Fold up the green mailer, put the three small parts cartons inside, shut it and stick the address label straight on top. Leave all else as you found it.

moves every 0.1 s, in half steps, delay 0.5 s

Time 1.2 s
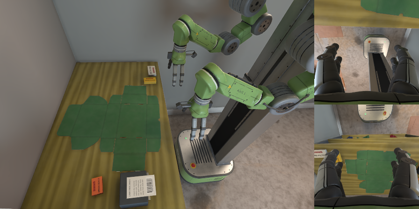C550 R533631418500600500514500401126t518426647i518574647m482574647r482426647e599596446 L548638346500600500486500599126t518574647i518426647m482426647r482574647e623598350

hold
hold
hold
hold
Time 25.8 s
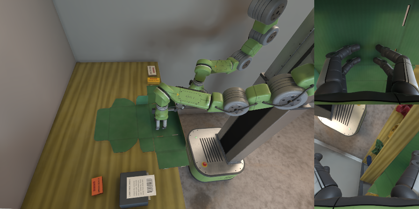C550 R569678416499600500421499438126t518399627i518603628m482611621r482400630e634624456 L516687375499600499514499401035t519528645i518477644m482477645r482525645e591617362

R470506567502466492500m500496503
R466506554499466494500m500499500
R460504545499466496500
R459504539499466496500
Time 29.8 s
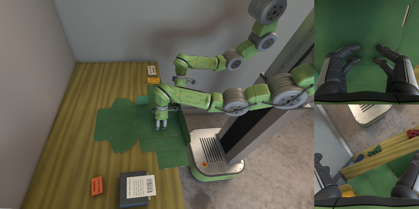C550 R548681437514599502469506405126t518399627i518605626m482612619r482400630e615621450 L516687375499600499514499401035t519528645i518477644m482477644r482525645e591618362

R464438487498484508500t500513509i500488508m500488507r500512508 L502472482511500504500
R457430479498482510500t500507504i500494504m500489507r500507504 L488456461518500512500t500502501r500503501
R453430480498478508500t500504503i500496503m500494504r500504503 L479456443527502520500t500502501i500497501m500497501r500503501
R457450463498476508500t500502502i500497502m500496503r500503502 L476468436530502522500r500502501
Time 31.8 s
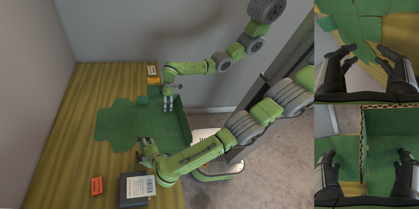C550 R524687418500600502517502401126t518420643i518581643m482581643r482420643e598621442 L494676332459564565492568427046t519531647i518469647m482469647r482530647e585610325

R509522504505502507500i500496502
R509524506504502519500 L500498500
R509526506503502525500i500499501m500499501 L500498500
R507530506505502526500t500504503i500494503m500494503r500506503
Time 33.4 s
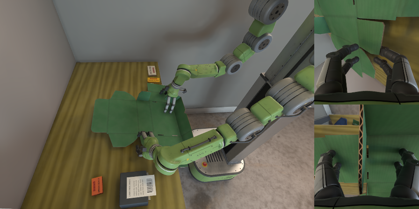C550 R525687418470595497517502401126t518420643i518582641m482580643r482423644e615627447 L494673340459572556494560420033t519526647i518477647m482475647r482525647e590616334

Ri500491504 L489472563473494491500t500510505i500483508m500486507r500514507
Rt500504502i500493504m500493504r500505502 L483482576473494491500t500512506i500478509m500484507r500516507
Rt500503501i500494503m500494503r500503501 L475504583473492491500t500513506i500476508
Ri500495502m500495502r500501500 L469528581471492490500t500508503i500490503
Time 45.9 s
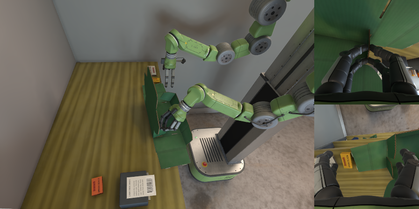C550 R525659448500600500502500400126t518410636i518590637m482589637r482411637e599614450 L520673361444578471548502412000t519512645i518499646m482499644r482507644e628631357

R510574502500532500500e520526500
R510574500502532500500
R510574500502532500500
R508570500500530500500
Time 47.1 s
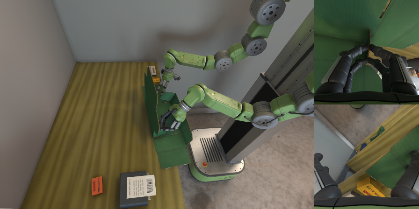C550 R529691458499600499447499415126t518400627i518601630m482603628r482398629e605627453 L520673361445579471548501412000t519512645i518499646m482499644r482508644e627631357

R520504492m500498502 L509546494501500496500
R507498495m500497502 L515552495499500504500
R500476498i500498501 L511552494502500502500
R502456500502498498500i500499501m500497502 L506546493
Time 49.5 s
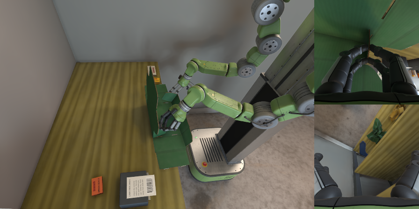C550 R548709462472596494434476429126t518400627i518602629m482602629r482398629e638632448 L520673361444578471548502412000t519512645i518499646m482499644r482507644e628631357

R493440493502500492500m500505495e491496502
R496436491505496487500t500502502i500497502m500501499r500503502
R492434488505490485500t500503503i500496504m500498502r500505504
R487436485506484483500t500508506i500491507m500490508r500510508 L504544493503502486500
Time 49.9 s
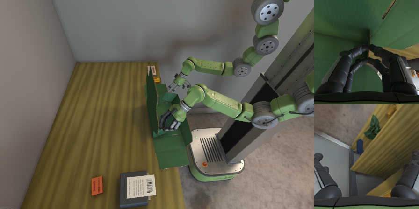C550 R543701462471596494435476428126t518400627i518602629m482599632r482398629e635632449 L520673361444578471548502412000t519512645i518499646m482499644r482507644e628632357

R480434488508472483500t500513508i500483510m500481512r500519512 L498538491505502476500
R477440491508466483500t500520510i500472512m500470515r500530515 L492530490506500469500
R483464494504476489500t500519509i500471510m500470511r500530511 L492530490505500475500
R489486496t500491496i500513491m500515490r500488492 L495534493
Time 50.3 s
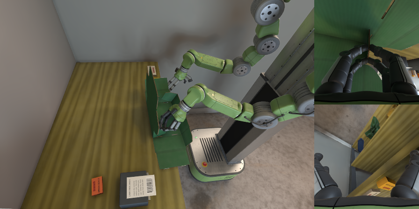C550 R543688460478597496436482425126t518401629i518598632m482601630r482400630e632631450 L520673361444578471548502412000t519512645i518498646m482499644r482507644e628631357

R496498497500498498500t500484492i500524487m500529482
Rm500534480
Rm500511492
Rm500501499
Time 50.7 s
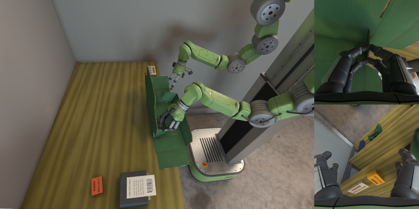C550 R541676459488599498450492414126t518421640i518572645m482571646r482427645e622628452 L519672360451583472548499412000t519512645i518498647m482499644r482508644e623630358

Rt500501501i500500499m500498501r500500499
R489506514503490496500t500496496i500506496m500506496r500494495
R483510535505474495500t500494495i500508495m500508495r500492495
R478512549505466495500
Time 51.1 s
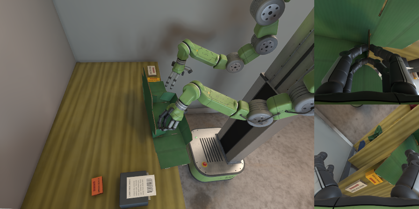C550 R541676459489599498451492413126t518405632i518594633m482596632r482406634e622628452 L519672360452583472548499412000t519512645i518498647m482499644r482507644e622630358

R477512552505464495500
R470516557507458493500
R461522563510452492500
R451526570510448492500
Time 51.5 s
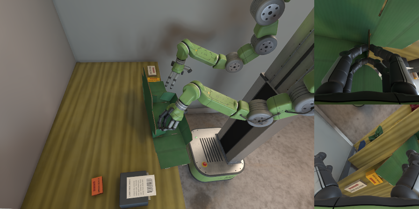C550 R539677463491600498459495409126t518402629i518598631m482599631r482402632e619627452 L519672360452583472548499412000t519512645i518498647m482499644r482508644e622630358

R446530573510446492500
R432522545507462495500
R414510503504484499500
R402504478
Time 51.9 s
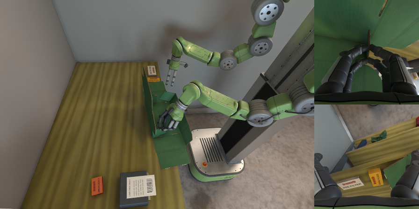C550 R534680476496600500489500401126t518399627i518602629m482602629r482397628e609625456 L519672360452583472548499412000t519512645i518498647m482499644r482508644e622630358

R402502470
R431486468500500502500
R470466465498498502500
R497456463496498501500
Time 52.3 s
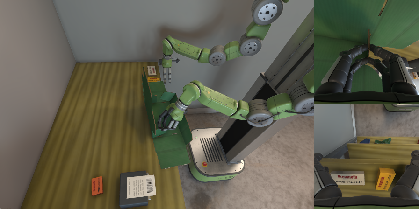C550 R520685486500600504517504402126t518399627i518602629m482602629r482397628e593622461 L519672360452583472548498412000t519511645i518498647m482499644r482508644e622630358

R504454458496498499500t500501501i500499501m500499501r500502501
R507456455496496499500t500502502i500497503m500497503r500504503
R507456456496496497500t500501500i500499500m500499500r500501500
R509458455t500505504i500495503m500495503r500505503
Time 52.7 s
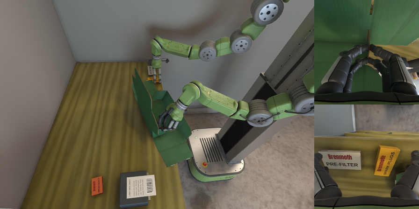C550 R506681480499600503518503402126t518399627i518602629m482602629r482397628e581616461 L519672360452583472548498412000t519511645i518498647m482499644r482508644e622630358

R512458453498498498500r500505503
R515462448498496500500t500506505i500494503m500494503r500506503
R515464446500496500500t500501500i500499501m500499501r500501501
R517470448t500506504i500490506m500490506r500509506
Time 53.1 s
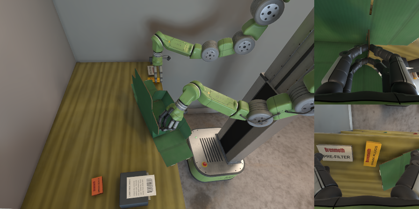C550 R508671471499600501521501402126t518401628i518600630m482600630r482400630e583615458 L519672360452583472548499412000t519511645i518498647m482499644r482508644e622630358

R514476450500498498500t500502502i500496502m500496502r500504502
R513482454t500502503i500496502m500496502r500504502
R515484456t500503503i500496503m500496503r500503502
R515488458t500504503r500504503
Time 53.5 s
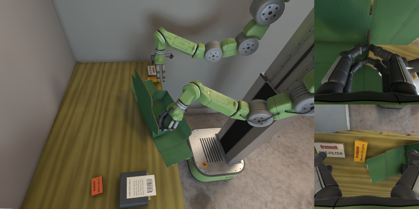C550 R512662461499600500523500403126t518406632i518595633m482595633r482405633e587614454 L519672360452583472548499412000t519511645i518498647m482499644r482508644e622630358

R512492460t500506504i500496503m500496503
R513494458t500505504i500495504m500495504r500505504 L507542495503502495500
R511494455i500495503m500495503r500505503 L513548497501502504500
R508498469t500504503i500495504m500495504r500505504 L513550495502502502500
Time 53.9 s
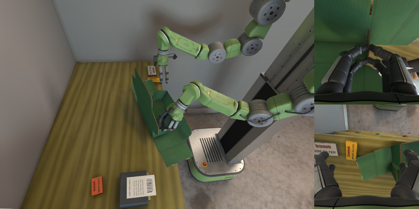C550 R516657451499600500524501403126t518409635i518590636m482590636r482410636e590613451 L519672360452583472548499412000t519511645i518498647m482499644r482508644e622630358

R501500486t500501500i500497501m500497501r500503501
Rt500507503i500488505m500488505r500512505 L506544493502500488500
Rt500502502i500499501m500499501r500501501
Rt500505502i500491504m500491504r500508504
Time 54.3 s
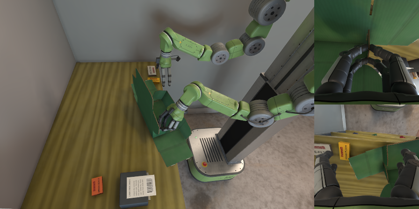C550 R519655442499600500524500403126t518415640i518584641m482584641r482415640e593613448 L520672360447580472548501412000t519511645i518498647m482499644r482508644e626631357

R496502497t500500501i500504499m500504499r500496499 L506544493504500489500
Rt500499499i500503498m500503498
R483508513500500502500t500493496i500510494m500510494r500490494
R457516542499500506500t500489492i500513491m500513491r500487491
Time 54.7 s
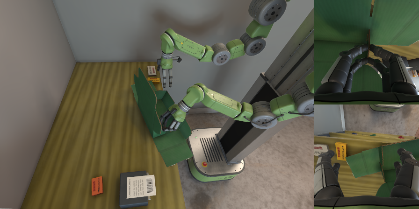C550 R520655441500600500524500403126t518420643i518576645m482576644r482424644e593613448 L520672360445579471548501412000t519511645i518498647m482499644r482507644e627631357

R438524565498502510500t500485489i500518489m500517489r500483489
R432526572498502512500t500484487i500519488m500518488r500482488
R432526572497502514500
R433524570497502514500
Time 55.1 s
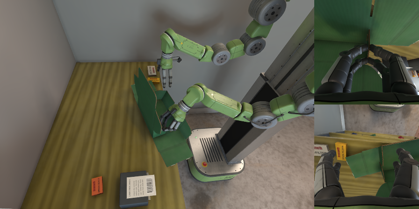C550 R519655442499600500524500403126t518419642i518580643m482580643r482420643e592613448 L520672360445578472548502412000t519511645i518498647m482499644r482507644e627631357

R433524568499502514500
R433524570499502514500m500503498
R433528568497504514500
R434534566499508514500
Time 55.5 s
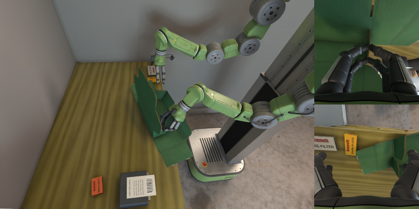C550 R505660457491600497523500403126t518401628i518600630m482599631r482400630e585615454 L520672361445578472548502412000t519511645i518498647m482499644r482507644e627631357

R434542562499510514500
R433546558499512516500
R444550546499512514500
R460552527500508508500
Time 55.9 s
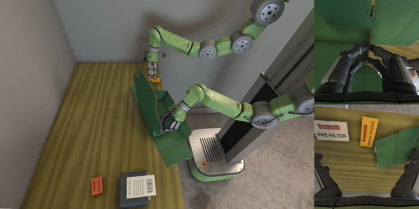C550 R491665472482598495521499402126t518399627i518602629m482602629r482399629e577613461 L520672361445578472548502412000t519511645i518498647m482499644r482507644e627631357

R476552509501504504500
R489548496
R498544489502500502500
R501542486e503518495 Le494500499
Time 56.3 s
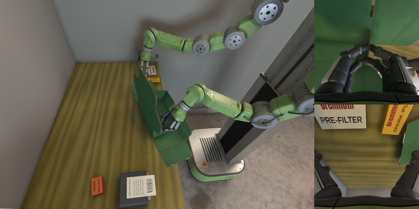C550 R478675485473596496513499401126t518399627i518602629m482602628r482399629e568610467 L520672361445578471548502412000t519511645i518498647m482499644r482507644e627631357

R500532488
hold
R496502497
hold
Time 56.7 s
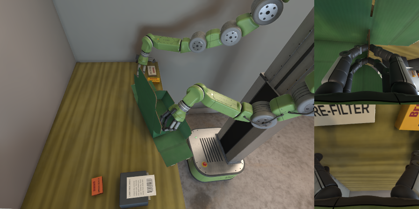C550 R475685486471596496511499401126t518399627i518602629m482602628r482399629e565608468 L520672361445578471548502412000t519511645i518498647m482499644r482507644e627631357

hold
hold
R498502498
R500500498
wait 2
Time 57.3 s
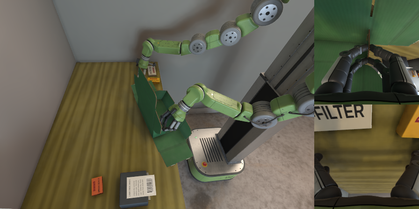C550 R476689485471596496511500401126t518399627i518602629m482602628r482399629e566610467 L520672361445578471548502412000t519511645i518498647m482499644r482507644e627631357

hold
R503504486
R507506477
R507506475
R504502478
R501492484
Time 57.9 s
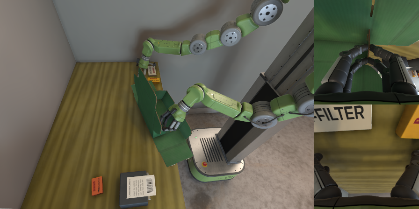C550 R476689485471596496511500401126t518399627i518602629m482602628r482399629e566611467 L520672361445578471548502412000t519511645i518498647m482499644r482507644e627631357

R501484486
R499472485501494494500
R496464481502490490500
R495458473503486486500
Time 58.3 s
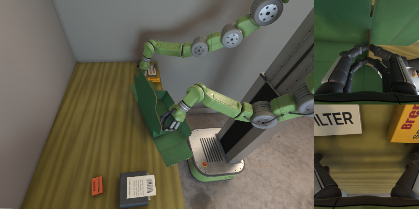C550 R478689480471596496511500401126t518399627i518602629m482602628r482399629e569614465 L520672361445578472548502412000t519511645i518498647m482499644r482507644e627631357

R497456465503484484500
R501454457504482482500
R504460450504482482500i500500499
R513492435506484483500 L504540493505500487500
